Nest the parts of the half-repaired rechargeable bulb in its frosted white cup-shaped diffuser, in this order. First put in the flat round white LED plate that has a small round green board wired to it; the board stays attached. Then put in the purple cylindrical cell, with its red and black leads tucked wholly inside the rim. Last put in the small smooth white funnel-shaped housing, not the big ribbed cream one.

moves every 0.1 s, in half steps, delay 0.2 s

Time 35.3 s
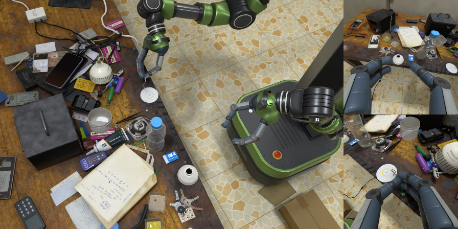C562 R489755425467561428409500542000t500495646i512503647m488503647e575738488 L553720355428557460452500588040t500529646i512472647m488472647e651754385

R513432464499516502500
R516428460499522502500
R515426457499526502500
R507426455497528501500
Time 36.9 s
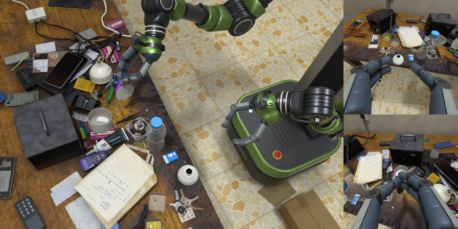C562 R471718395437559450438500579000t500495646i512503647m488503647e567725469 L553720355428557460452500588040t500529646i512472647m488472647e651754385

R444496446499514502500
R444498446499514502500
R448498451499514502500
R463498465
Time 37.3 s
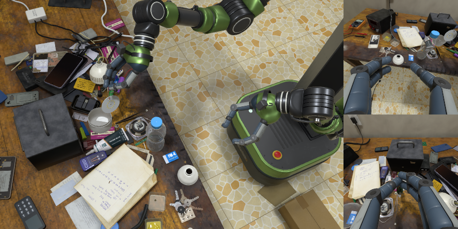C562 R461718386433559455445500583000t500495646i512503647m488503647e562716463 L553720355428557460452500588040t500529646i512472647m488472647e651754385

hold
hold
hold
hold
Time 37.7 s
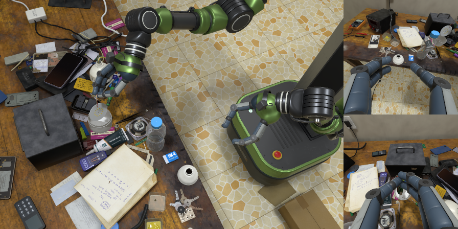C562 R458718383431559458448500585000t500495646i512503647m488503647e560711460 L553720355428557460452500588040t500529646i512472647m488472647e651754385

hold
hold
hold
hold
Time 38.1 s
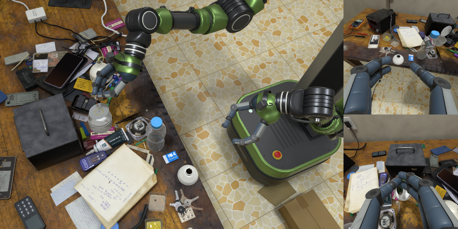C562 R458718383431559458448500585000t500495646i512503647m488503647e560711460 L553720355428557460452500588040t500529646i512472647m488472647e651754385

hold
R500510507t500511495i500490496m500490496
R496520514t500512494i500489495m500489495
R496530518
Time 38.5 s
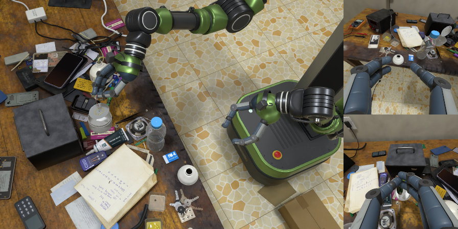C562 R457719383431559457448500585000t500495646i512502647m488502647e560711460 L553720355428557460452500588040t500529646i512472647m488472647e651754385

R496536518
R496542514
R496546510t500512494
R497550505
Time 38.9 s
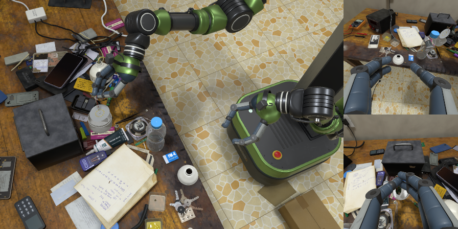C562 R456725385431559457448500585000t500495646i512502647m488502647e561713462 L553720355428557460452500588040t500529646i512472647m488472647e651754385

R498550499
R501548494
R506542487
R509538482
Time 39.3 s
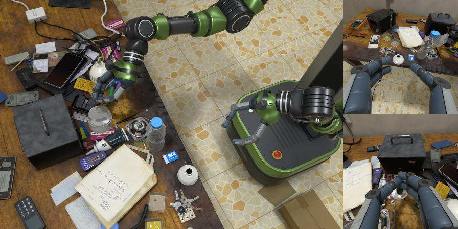C562 R456733385431559457448500585000t500495646i512502647m488502647e561714462 L553720355428557460452500588040t500529646i512472647m488472647e651754385

R511534479
R506532480
R499534483
R493534489
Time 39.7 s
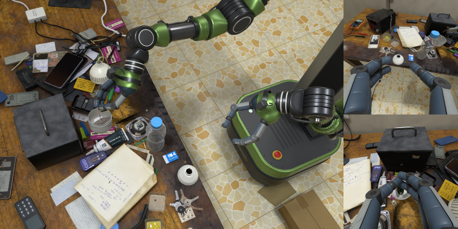C562 R457738382431559458448500585000t500495646i512502647m488502647e562715461 L553720355428557460452500588040t500529646i512472647m488472647e651754385

R490534494
R489532498
R490530501
R493522503t500505496i500497497m500497497
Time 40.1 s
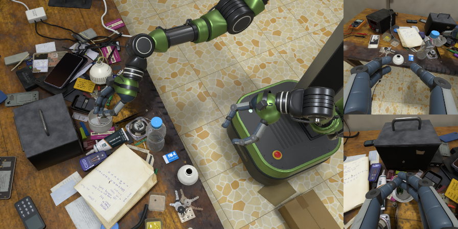C562 R455744380431559457448500585000t500495646i512502647m488502647e561711460 L553720355428557460452500588040t500529646i512472647m488472647e651754385

Rt500491499i500511499m500511499
Rt500484500i500516500m500516500
Rt500480501i500515500m500515500
Ri500515500m500515500
